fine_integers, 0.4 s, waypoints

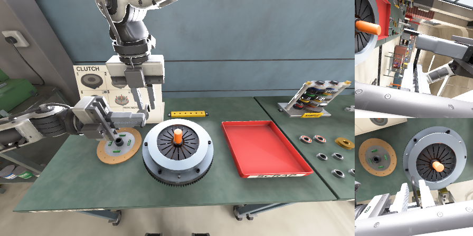R 382 86 283, 0 0 -100, 4 -100 0, 23. L 325 93 280, 3 -100 0, 0 0 100, 6. Base. Head 0 45. Camera 121 0 490, 71 0 -71, 0 -100 0
38206,8646,28337,31398,600,-14,2337,32485,9312,28032,15717,234,206,570,0,0,0,12,7860

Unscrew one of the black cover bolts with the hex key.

38656,8752,28254,31392,597,-35,2336,32490,9313,28039,15713,234,209,0,-3,5,-1,8,7859
